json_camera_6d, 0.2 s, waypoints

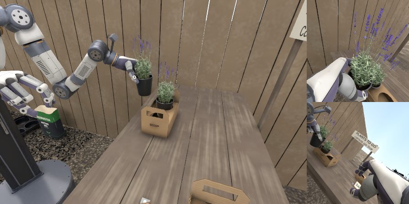R -293 12 393, 52 73 43, 85 -48 -22, 46, tips 15 17 124, 24 78 125, 6 77 125, -10 40 66, -22 39 60. L -50 -112 703, 60 80 -4, -57 40 -71, 76, tips 15 -4 124, 23 -96 125, 6 -94 125, -10 -43 56, -22 -42 51. Base. Camera 1241, 2 -87 -48
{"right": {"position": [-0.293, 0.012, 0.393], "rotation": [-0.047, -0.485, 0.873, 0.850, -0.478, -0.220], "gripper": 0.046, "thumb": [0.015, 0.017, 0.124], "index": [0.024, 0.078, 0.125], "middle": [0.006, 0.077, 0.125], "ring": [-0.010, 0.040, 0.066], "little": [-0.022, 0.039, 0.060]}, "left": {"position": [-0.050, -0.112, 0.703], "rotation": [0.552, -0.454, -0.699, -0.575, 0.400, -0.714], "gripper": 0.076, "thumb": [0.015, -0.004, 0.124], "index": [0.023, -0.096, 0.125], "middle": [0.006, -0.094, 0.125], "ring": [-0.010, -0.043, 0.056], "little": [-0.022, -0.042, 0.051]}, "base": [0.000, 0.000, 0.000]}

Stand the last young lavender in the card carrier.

{"right": {"position": [-0.293, 0.012, 0.393], "rotation": [-0.047, -0.485, 0.873, 0.850, -0.479, -0.221], "gripper": 0.046, "thumb": [0.016, 0.017, 0.124], "index": [0.023, 0.077, 0.126], "middle": [0.006, 0.077, 0.125], "ring": [-0.010, 0.040, 0.066], "little": [-0.021, 0.039, 0.060]}, "left": {"position": [-0.068, -0.089, 0.663], "rotation": [0.533, -0.457, -0.712, -0.596, 0.395, -0.699], "gripper": 0.061, "thumb": [0.017, -0.022, 0.124], "index": [0.023, -0.086, 0.126], "middle": [0.006, -0.084, 0.125], "ring": [-0.010, -0.043, 0.056], "little": [-0.022, -0.042, 0.051]}, "base": [0.000, 0.000, 0.000]}
